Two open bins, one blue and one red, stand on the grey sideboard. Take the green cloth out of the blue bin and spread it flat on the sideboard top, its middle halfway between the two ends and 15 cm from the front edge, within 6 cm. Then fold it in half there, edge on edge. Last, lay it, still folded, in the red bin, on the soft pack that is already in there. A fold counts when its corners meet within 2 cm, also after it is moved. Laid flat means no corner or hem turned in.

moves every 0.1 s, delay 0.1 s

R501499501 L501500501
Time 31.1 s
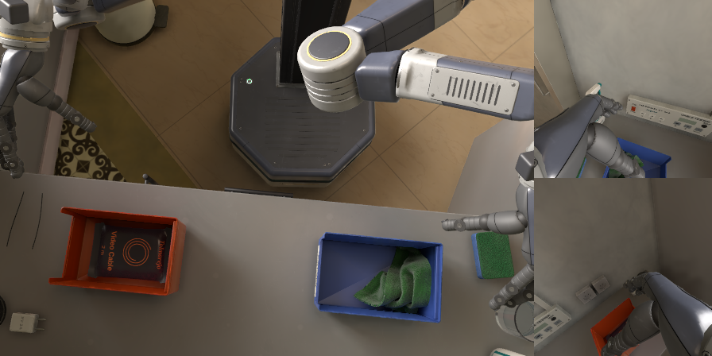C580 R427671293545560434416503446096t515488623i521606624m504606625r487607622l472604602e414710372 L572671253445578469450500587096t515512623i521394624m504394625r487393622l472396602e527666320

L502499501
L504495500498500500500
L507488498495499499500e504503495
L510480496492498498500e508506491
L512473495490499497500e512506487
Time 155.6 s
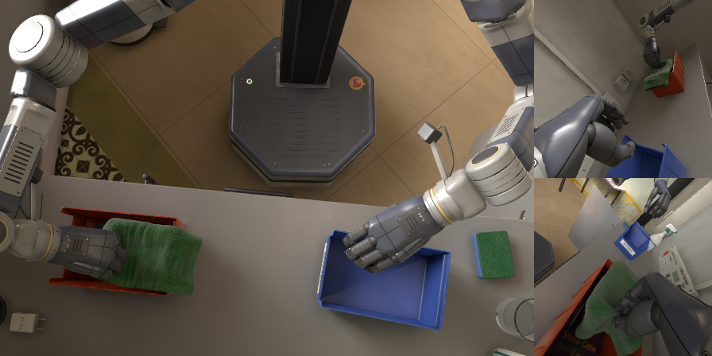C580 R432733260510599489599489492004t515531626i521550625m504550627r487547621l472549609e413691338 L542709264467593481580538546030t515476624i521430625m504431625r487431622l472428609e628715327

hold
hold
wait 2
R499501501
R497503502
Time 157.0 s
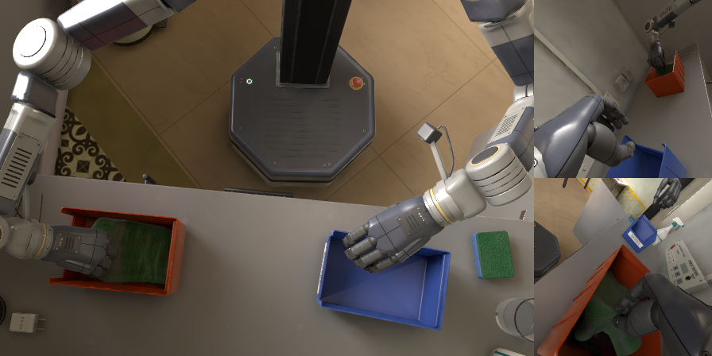C580 R424743261507599489599492492004t515531626i521550625m504550627r487547621l472549609e414693338 L542709264467593481580538546030t515476624i521430625m504431625r487431622l472428609e628715327

R491512502500500502500
R491511502500500502500
R492509502500500502500
R492507502
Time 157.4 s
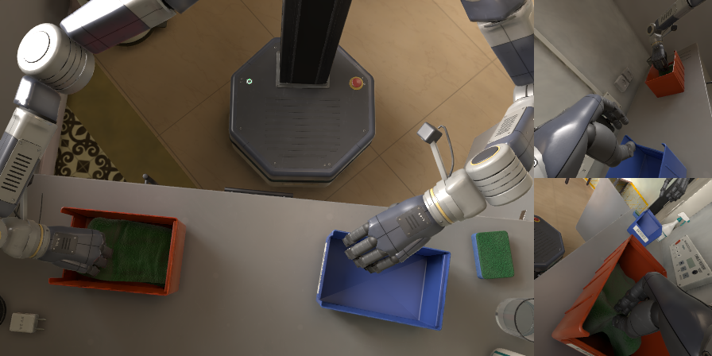C580 R419749261505599489599494492004t515531626i521550625m504550627r487547621l472549609e416694336 L542709264467593481580538546030t515476624i521430625m504431625r487431622l472428609e628715327

R493504502500500501500
R495503501
R496501501500500501500
R498500502
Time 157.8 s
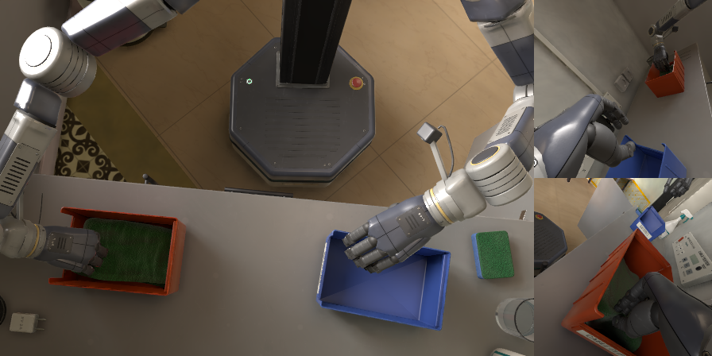C580 R416752262503599489600496492004t515531626i521550625m504550627r487547621l472549609e416694335 L542709264467593481580538546030t515476624i521430625m504431625r487431622l472428609e628715327

hold
hold
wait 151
R501500501
R502502501
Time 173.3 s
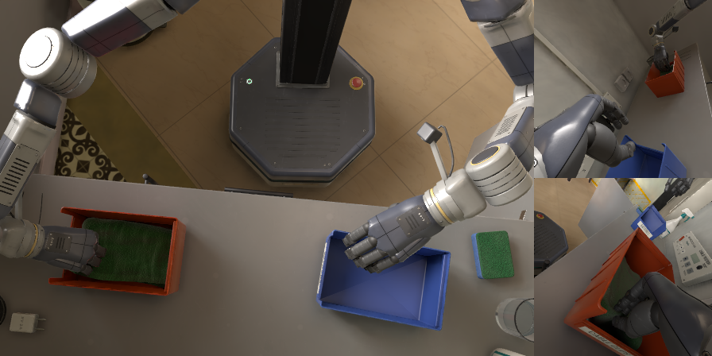C580 R415752262503599489600496492004t515531626i521550625m504550627r487547621l472549609e416694335 L542709264467593481580538546030t515476624i521430625m504431625r487431622l472428609e628715327

R504503500
R506503500
R505502501t501513496i500498499m500500498r500506501l499505501
R503501501t501502498i500510501m500511500r500511501l499513502
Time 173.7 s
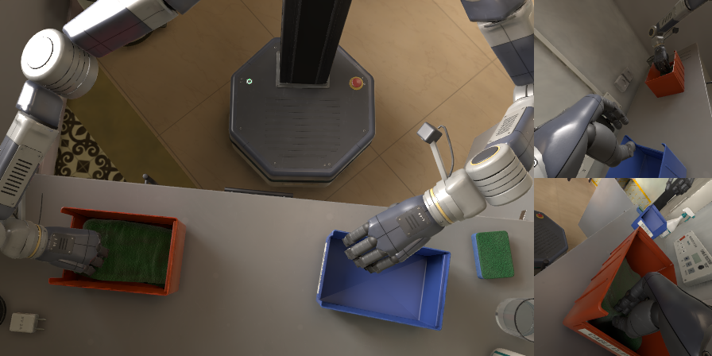C580 R416754262503599489600496492004t515531626i521550625m504550627r487547621l472549609e417695335 L542709264467593481580538546030t515476624i521430625m504431625r487431622l472428609e628715327

Rt500494499i500514500m500515500r499519501l500519501
Rt500493499i499518500m500516499r500514500
Rt500492500i500516499r501508499l501506499
R502499501t500497500i500508499r501506499l501505499
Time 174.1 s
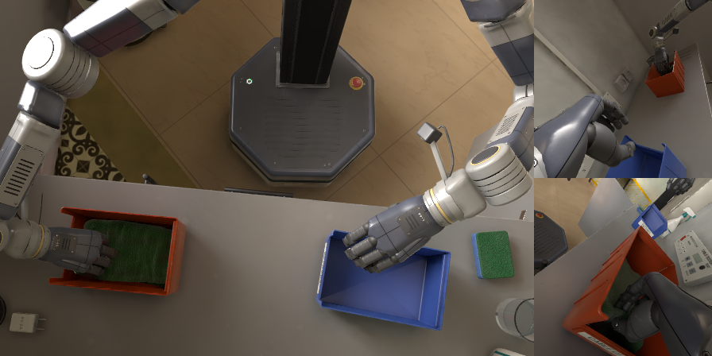C580 R417754262503599489600496492022t515527624i521562626m504564626r487564622l471567610e417695335 L542709264467593481580538546030t515476624i521430625m504431625r487431622l472428609e628715327

Rr500504500
Rt500501500
Ri500499500
R502499501
R502497501
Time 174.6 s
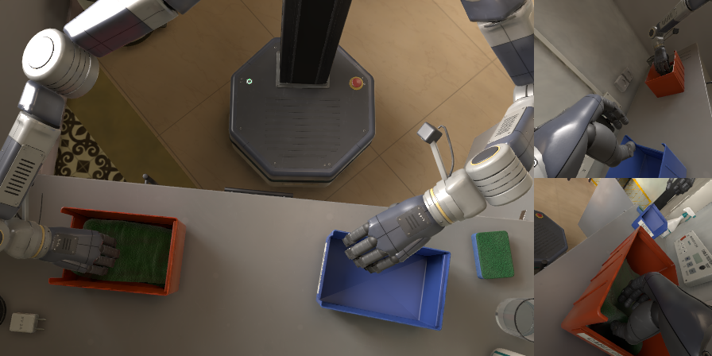C580 R417754262503599489600496492031t515524624i521570625m504569625r487570622l472572609e417695335 L542709264467593481580538546030t515476624i521430625m504431625r487431622l472428609e628715327

R502495501
R502490501500500499500
R502485501e498493500
R503482501499500499500e496492501
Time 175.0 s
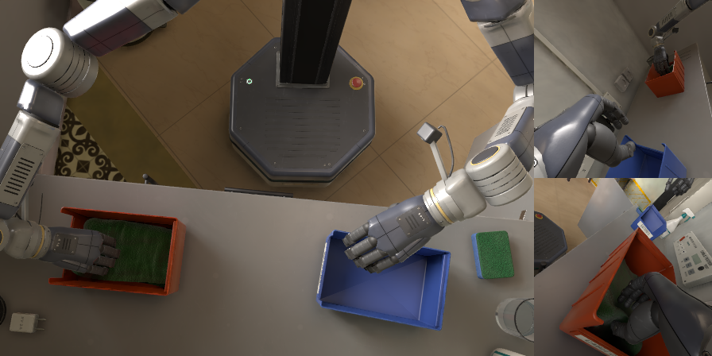C580 R417752262503599490600496492030t515524624i521569625m504569625r487570622l472572609e416695335 L542709264467593481580538546030t515476624i521430625m504431625r487431622l472428609e628715327

R503480502499500498500e496492501
R504477502
R506475502499501498500
R509472502498501498500
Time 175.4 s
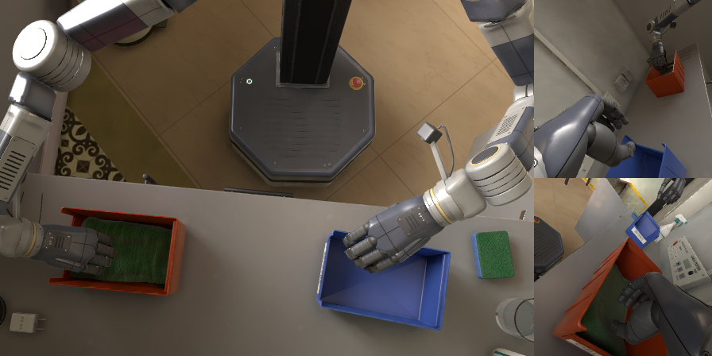C580 R418744262505599489599494492030t515524624i521569625m504569625r487570622l472572609e414692337 L542709264467593481580538546030t515476624i521430625m504431625r487431622l472428609e628715327

R510469502498502498500
R512467503497503498500e493493511
R514467504496504498500e492493514
R516467505496505498500
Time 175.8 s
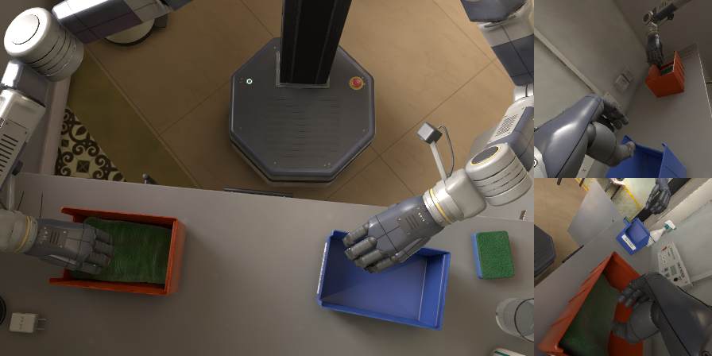C580 R423731262508599485599490489030t515524624i521569625m504569625r487570622l472572609e411689342 L542709264467593481580538546030t515476624i521430625m504431625r487431622l472428609e628715327

R516468505495506498500
R513475504496505499500
R509484503497504499500
R505492502
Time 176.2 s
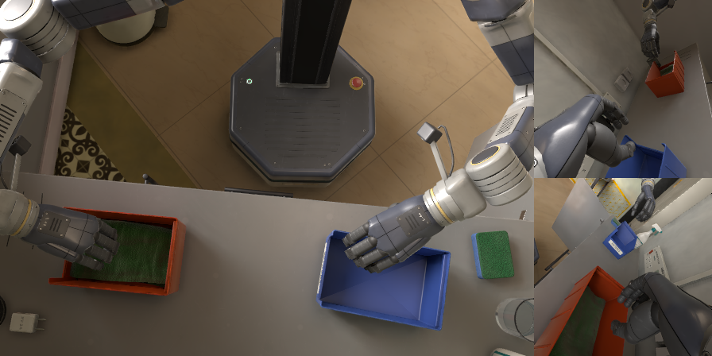C580 R429718263509597478598487482030t515524624i521569625m504569625r487570622l472572609e409688349 L542709264467593481580538546030t515476624i521430625m504431625r487431622l472428609e628715327

hold
hold
hold
R497504500501499501500
R493511499502498502500
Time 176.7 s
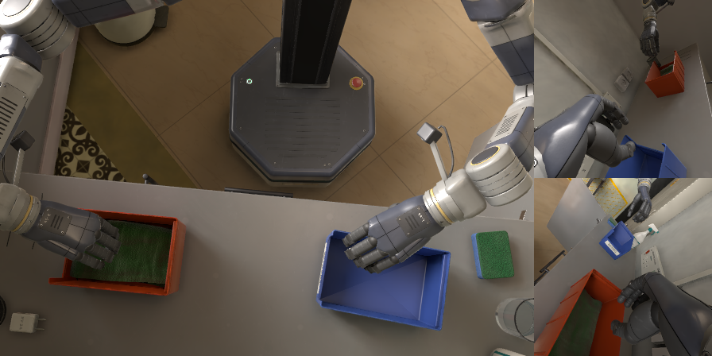C580 R430716264509597477597486480030t515524624i521569625m504569625r487570622l472572609e408689350 L542709264467593481580538546030t515476624i521430625m504431625r487431622l472428609e628715327

R487520498504497504500e502494488
R483527497506496506500
R480530496506495507500
R480531496506495507500
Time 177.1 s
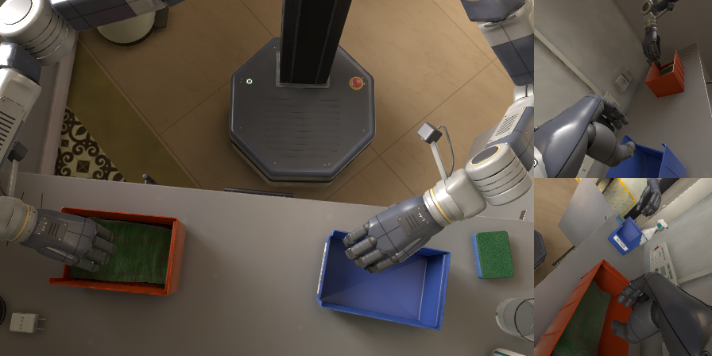C580 R424725263504598483598493484030t515524624i521569625m504569625r487570622l472572609e409687345 L542709264467593481580538546030t515476624i521430625m504431625r487431622l472428609e628715327

R483530498505496506500
R487527499504497505500
R491524500503498503500
R494522501
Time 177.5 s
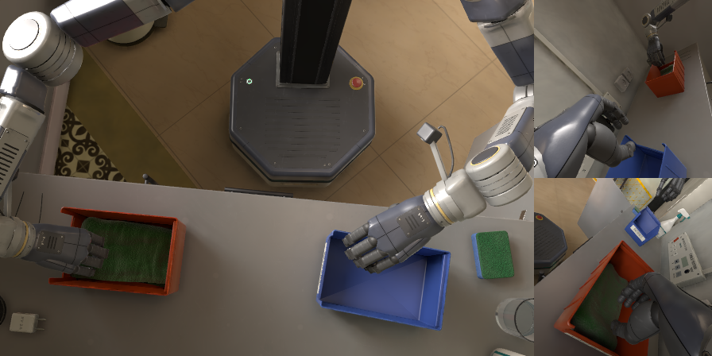C580 R416738261497600491599502490030t515524624i521569625m504569625r487570622l472572609e413688337 L542709264468593481580538546030t515476624i521430625m504431625r487431622l472428609e628715327

R497520501
R498519501
R500516501e504505497
R501513501e503502499
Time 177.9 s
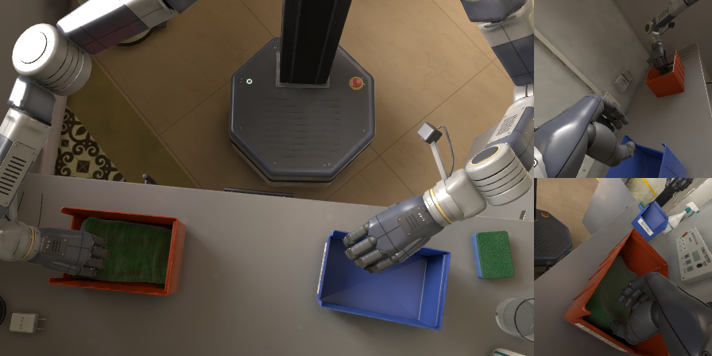C580 R414748261496600492600503491030t515524624i521569625m504569625r487570622l472572609e416691334 L542709264467593481580538546030t515476624i521430625m504431625r487431622l472428609e628715327

R502511501
R503509501
R503506501
R502504501
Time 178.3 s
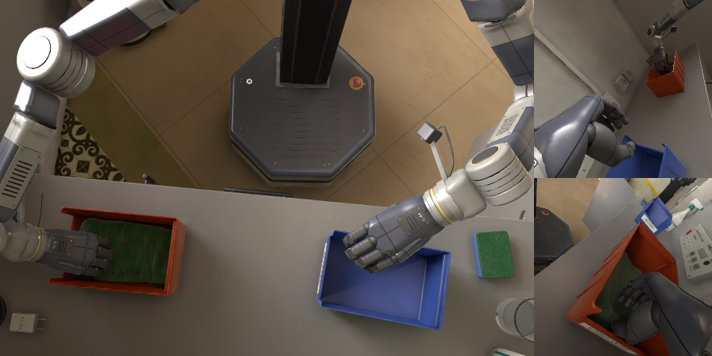C580 R414753261496600492600503491030t515524624i521569625m504569625r487570622l472572609e416693334 L542709264467593481580538546030t515476624i521430625m504431625r487431622l472428609e628715327

hold
hold
Rt500504500i500496500m500495500r500496500l500496500
Rt500505500i500495500r500495500l500495500
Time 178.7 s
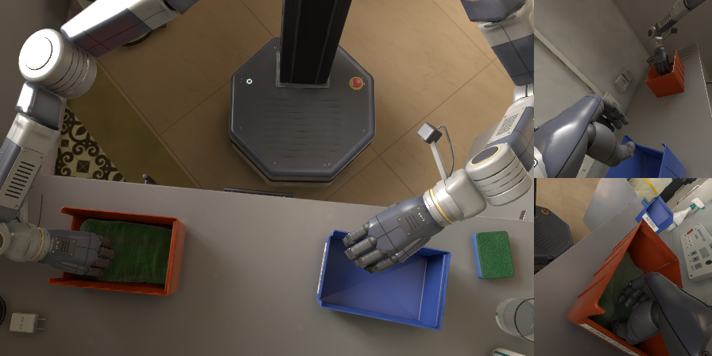C580 R414755261496600492600503491030t515524624i521569625m504569625r487570622l472572609e417693334 L542709264467593481580538546030t515476624i521430625m504431625r487431622l472428609e628715327

Rt500505500i500495500m500495500r500495500l500495500
Rt500505500i500495500m500494500r500495500l500495500
Rt500504500i500495500r500495500l500495500
Rt500504500i500495500m500494500r500495500l500495500
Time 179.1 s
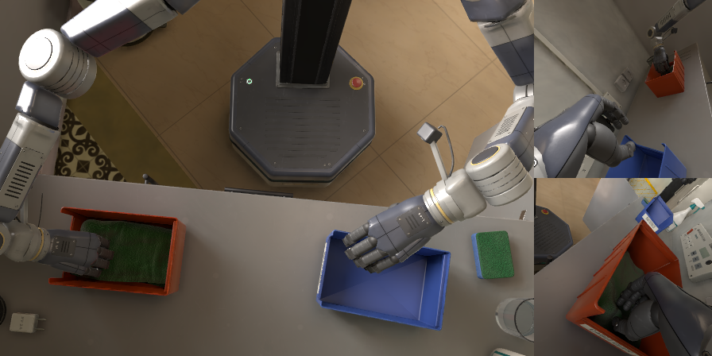C580 R414755261496600492600503491017t515530624i521562626m504562626r487563622l472565609e417693334 L542709264467593481580538546030t515476624i521430625m504431625r487431622l472428609e628715327

Rt500505500i500494500m500494500r500495500l500495500
Rt500505500i500494500m500494500r500494500l500495500
Rt500505500i500494500m500494500r500494500l500494500
Rt500505500i500494500m500494500r500494500l501494500
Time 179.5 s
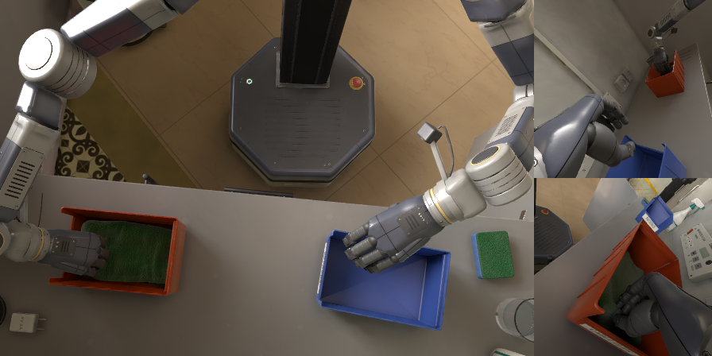C580 R414755261496600492600503491005t515535625i521556626m504554626r487556622l472558609e417693334 L542709264467593481580538546030t515476624i521430625m504431625r487431622l472428609e628715327

Rt500506500i500493499m500494500r500494500l501494500
Rt500507499i500492498m500494499r500494500l500494500
Rt500508499i500495499m500497499
Rt501511497i499493498m501496498
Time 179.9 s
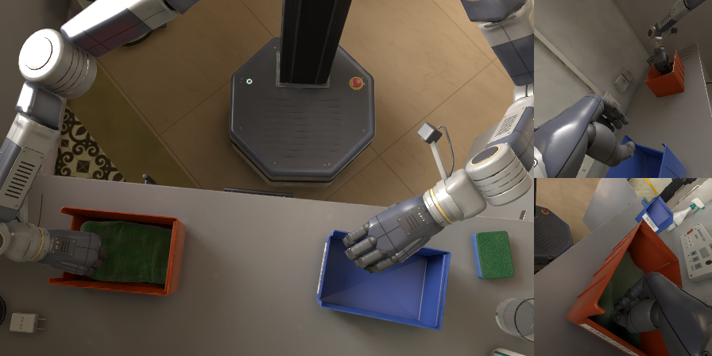C580 R414755261496600492600503491000t515536626i521552626m503550627r487549622l472551610e417693334 L542709264467593481580538546030t515476624i521430625m504431625r487431622l472428609e628715327

Rt501516495i499491497m501495497
Rt502520493i499489496m501493496
hold
hold
Rm501493497
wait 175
R502498501500500502500
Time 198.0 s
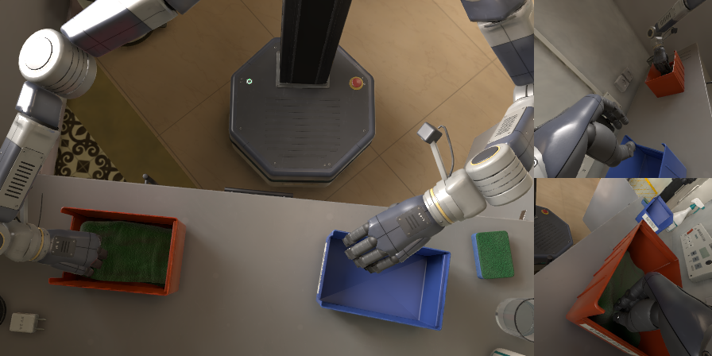C580 R414755261496600492600503491000t515537626i523551626m504550627r487547622l472549609e417693334 L542709264467593481580538546030t515476624i521430625m504431625r487431622l472428609e628715327

R503498501500500504500
R504497501501501508500
R506495500501501511500
R508494500502501514500
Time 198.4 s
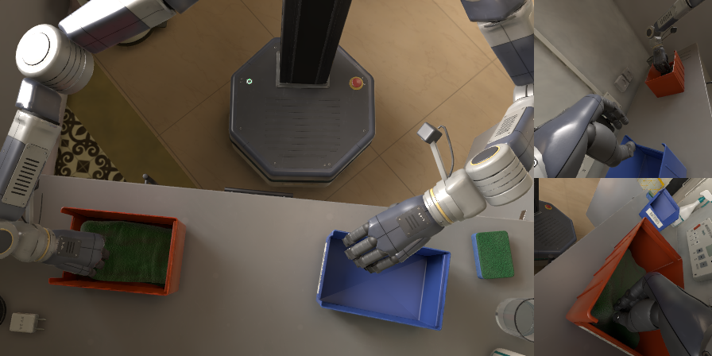C580 R415754261487599493599512490000t515537626i523551626m504550627r487547622l472549609e415693336 L542709264467593481580538546030t515476624i521430625m504431625r487431622l472428609e628715327

R508494500502501516500
R507495500502501515500
R506496500502501512500e499490498
R505496501501501509500e499491496
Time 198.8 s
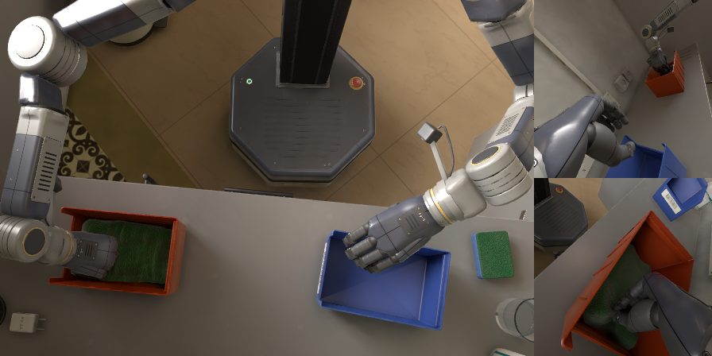C580 R417752261466594496594534489000t515537626i523551626m504549627r487547622l472549609e414690338 L542709264467593481580538546030t515476624i521430625m504431625r487431622l472428609e628715327

R504497501500501506500e499493498
Re500497498
hold
hold
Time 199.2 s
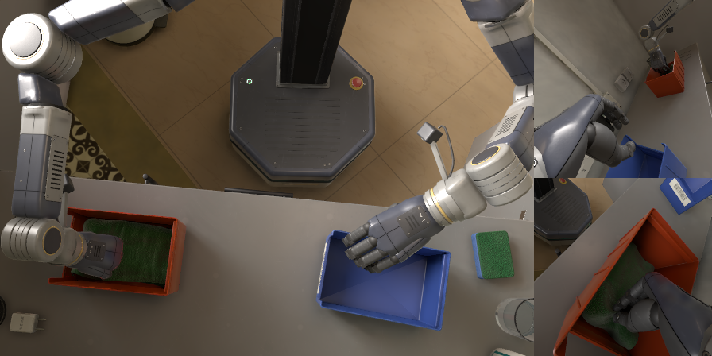C580 R418751261459591497591541488000t515537626i523550626m504549627r487547622l472549609e413687337 L542709264467593481580538546030t515476624i521430625m504431625r487431622l472428609e628715327

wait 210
R501499501
R503498501
R505498500
R506498500
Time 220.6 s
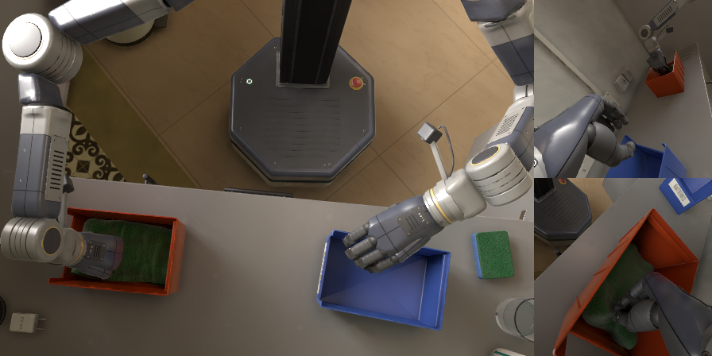C580 R418751261459591497591540488000t515537626i523550626m504549627r487547622l472549609e413687337 L542709264467593481580538546030t515476624i521430625m504431625r487431622l472428609e628715327

R508497500
R509497501
R508497501
R507498500
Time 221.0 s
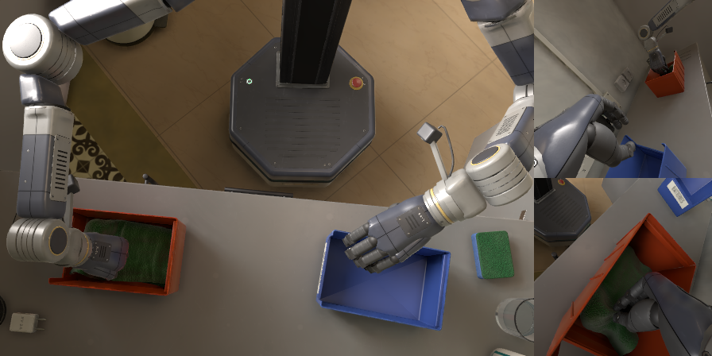C580 R421750260459591497591540488000t515537626i523550626m504549627r487547622l472549609e413687337 L542709264467593481580538546030t515476624i521430625m504431625r487431622l472428609e628715327

R505498500
R504499501
R502499501
hold
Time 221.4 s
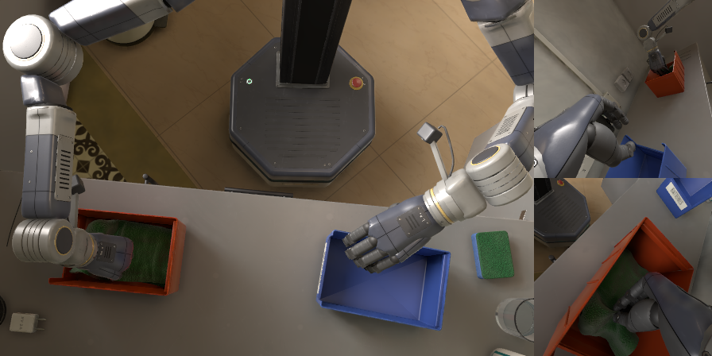C580 R423750260459591497591540488000t515537626i523550626m504549627r487547622l472549609e413687337 L542709264467593481580538546030t515476624i521430625m504431625r487431622l472428609e628715327

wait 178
R500500501
R498502501500500499500
R497504502500499498500
R496506502500499497500
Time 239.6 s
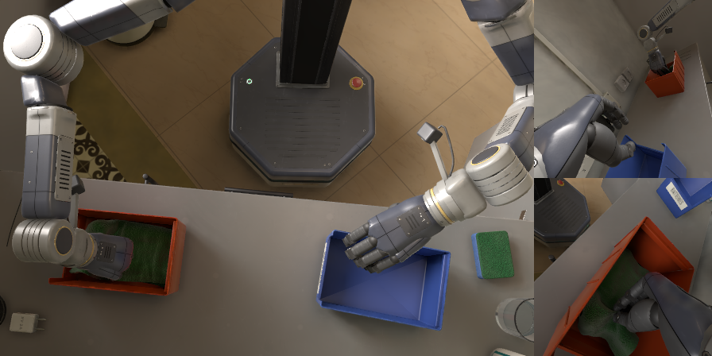C580 R423750260460592497591540489000t515537626i523550626m504549627r487547622l472549609e413687337 L542709264467593481580538546030t515476624i521430625m504431625r487431622l472428609e628715327

R495506502500500496500
R496506501499500496500
R497504501499500495500t501513495i498495498m500499498r500504500l500504500
R499502501499499494500t500502498i499505500m500508500r500510501l499509500
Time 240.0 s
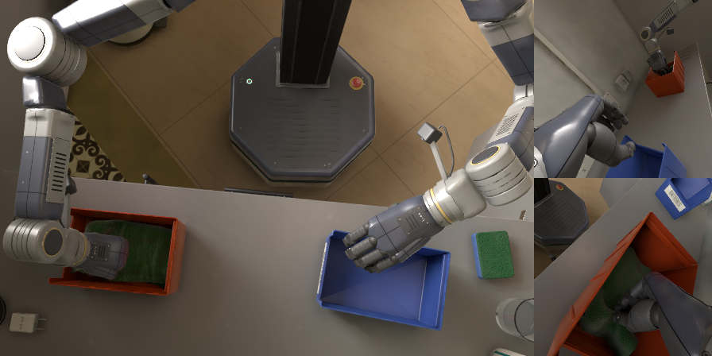C580 R421753261464593497593535489000t515537626i523550626m504549627r487547622l472549609e414690337 L542709264467593481580538546030t515476624i521430625m504431625r487431622l472428609e628715327

R500502501499499493500t500495499i499512501m500515501r500514501l500514500
R501502501498499492500t501494499i499514501m500512500r501509500l500510500
R501501501498500491500t501493499i499512499m500507499r500507499l500507500
R501501502499500491500t500497500i500505499r500504499l501504500
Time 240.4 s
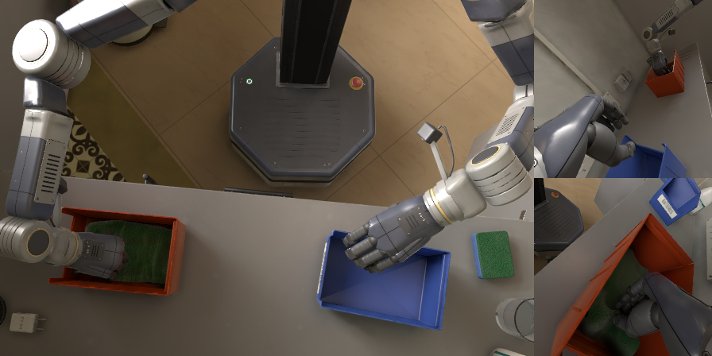C580 R421755260475597494597524490013t515533625i521559627m504562627r488560623l472562609e414693338 L542709264467593481580538546030t515476624i521430625m504431625r487431622l472428609e628715327

R502501502499499492500i500501499
R502500501498499492500t500497500i500502500m500503500r500505500l501504500
R502499501498499492500t500489500i500511500m500511500r500510500l500510500
R503499501499499492500t500488500r500510500l500510500
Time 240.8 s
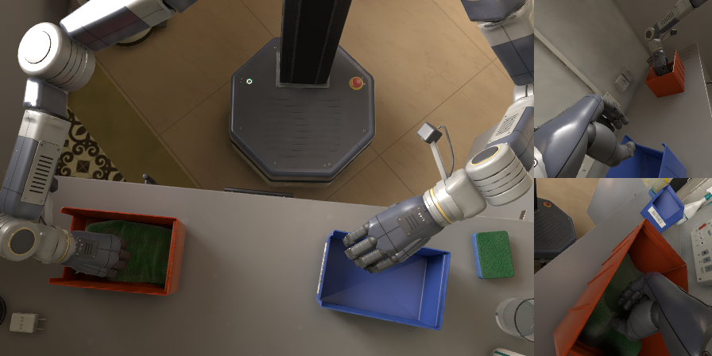C580 R422755261488599492599511490020t515529625i521564625m504565626r488565622l473567609e415695338 L542709264467593481580538546030t515476624i521430625m504431625r487431622l472428609e628715327

R503499501499499493500t500489500i500507500
R503499501499500493500t500493499
R503498501499500493500
R503498501498499493500t501499500
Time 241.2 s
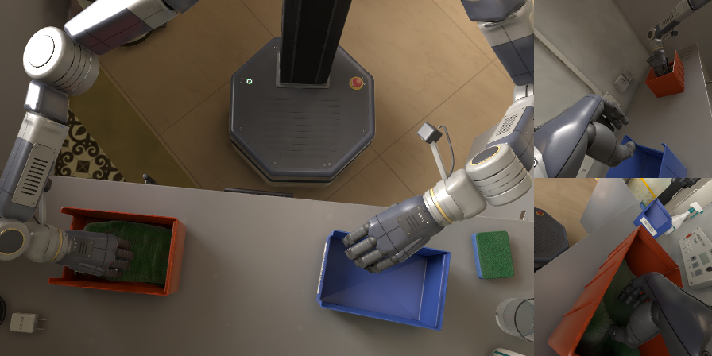C580 R423755260500600491600499491044t515516624i521574625m504575626r488574622l473576609e417697336 L542709264467593481580538546030t515476624i521430625m504431625r487431622l472428609e628715327

R503498501498499493500t501501500i500499500m500499500r500498500l500498500
R504499501499499493500t501508500i500497499m500498499r500494500l500494500
R505498501500500495500t500504501i500501500m500500499r500501500l500501500e502498495
R506498501500500497500t500504500i500498500m500498500r500496500l500496500
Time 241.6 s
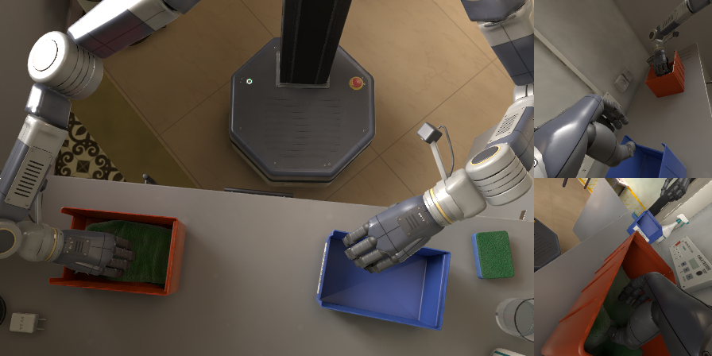C580 R424755260511599488599488492042t515516624i521573625m504574625r488572622l473574609e418698335 L542709264467593481580538546030t515476624i521430625m504431625r487431622l472428609e628715327

R506497501t499501500i500502500m500501500r500504500l500504500
R507498501i500501500r500503500
R506498501
R504499501
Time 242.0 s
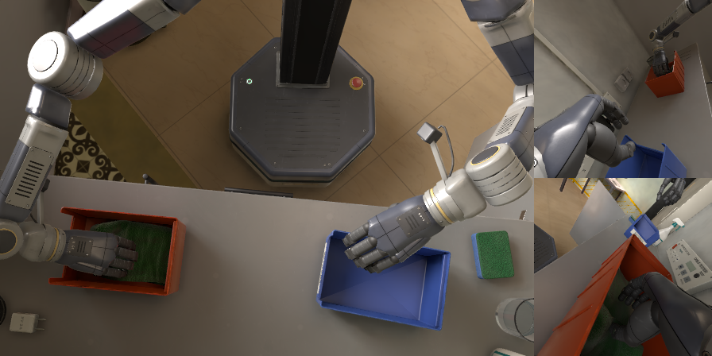C580 R427754260513598488599486492040t515519624i521574625m504574625r488574622l472576610e418698335 L542709264467593481580538546030t515476624i521430625m504431625r487431622l472428609e628715327

R502499501
hold
hold
R501499501
Rt501500500
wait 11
Rt500501500
hold
hold
hold
hold
Rt499501500
hold
hold
hold
hold
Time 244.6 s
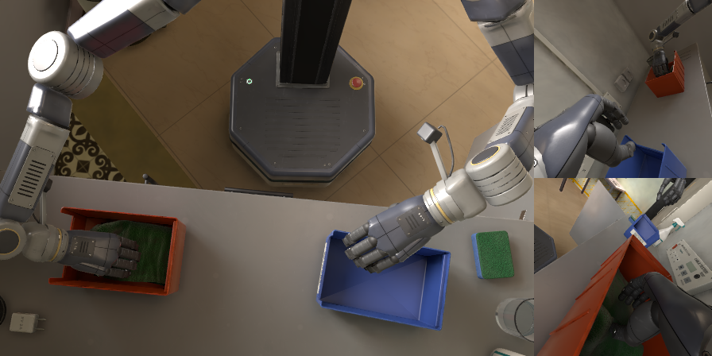C580 R428754260513598489599486492040t514519625i521574625m504574625r488575622l472577610e418698335 L542709264467593481580538546030t515476624i521430625m504431625r487431622l472428609e628715327

Rt500500501
hold
hold
Rt501500500
hold
hold
Rt500501499
hold
hold
hold
hold
hold
hold
hold
Rt501500500
hold
hold
hold
hold
hold
Rt499500500
hold
hold
hold
hold
hold
Rt500501500
hold
hold
hold
hold
hold
hold
Rt501500500
hold
hold
hold
hold
hold
hold
Rt499500500
hold
hold
hold
hold
hold
hold
hold
Rt501500500
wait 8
R501498501
R501496501
R501493501
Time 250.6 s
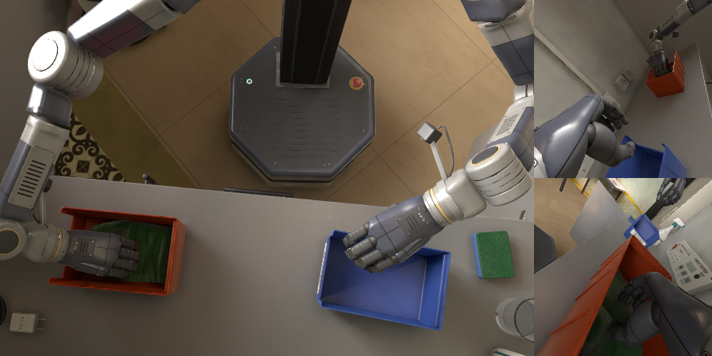C580 R428754260513598489599486492040t515519624i521574625m504574625r488575622l472577610e418698335 L542709264467593481580538546030t515476624i521430625m504431625r487431622l472428609e628715327

R501491501
R501490501
R501490501
R502490501
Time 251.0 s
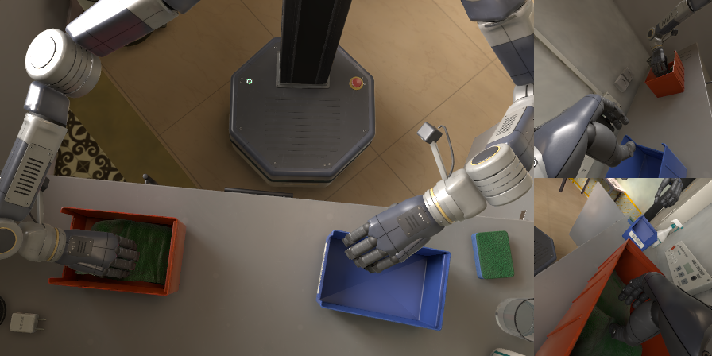C580 R428750260513598489599486493040t515519624i521574625m504574625r488575622l472577610e417697336 L542709264467593481580538546030t515476624i521430625m504431625r487431622l472428609e628715327

R502490501
R501489501
R501487501
R502481502499501500500
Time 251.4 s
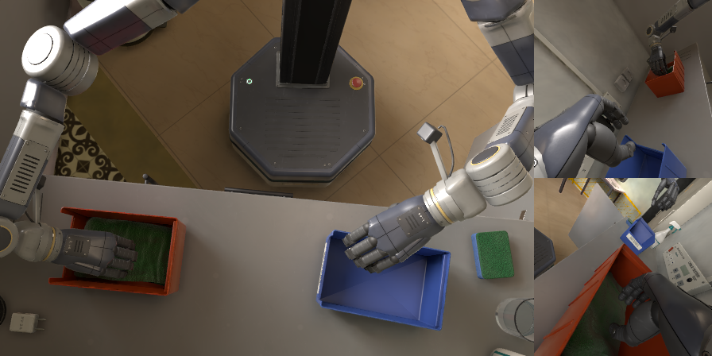C580 R428746260513598488599486492040t515519624i521574625m504574625r488575622l472577610e416696337 L542709264467593481580538546030t515476624i521430625m504431625r487431622l472428609e628715327

R502475503e494491507
R501470503498502501500e492488507
R502467504498502500500e493489509
R503467509498503500500e491490514
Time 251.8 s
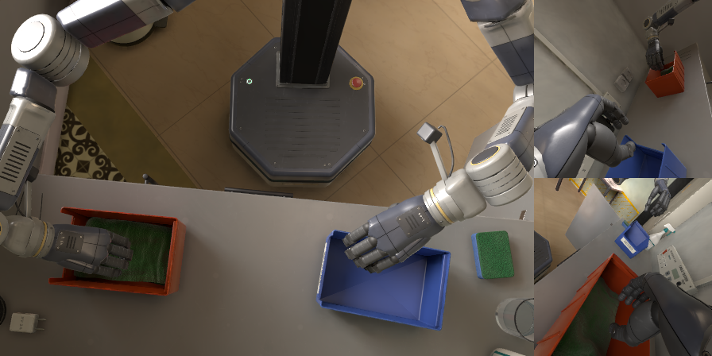C580 R428735261512598486599486490040t515519624i521574625m504574625r488575622l472577610e413693340 L542709264467593481580538546030t515476624i521430625m504431625r487431622l472428609e628715327

R503468515498505500500
R504469521498506500500
R505472524498506500500
R504478521498505500500
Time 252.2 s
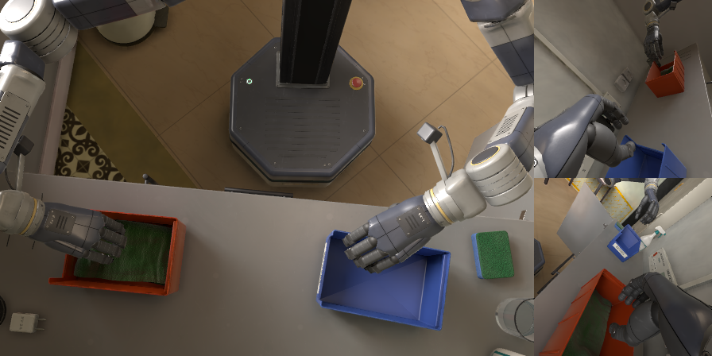C580 R430721267511598482598486484040t515519624i521574625m504574625r488575622l472577609e409690349 L542709264467593481580538546030t515476624i521430625m504431625r487431622l472428609e628715327

R503485514499503500500
R502493506
R501498502500500500500
hold
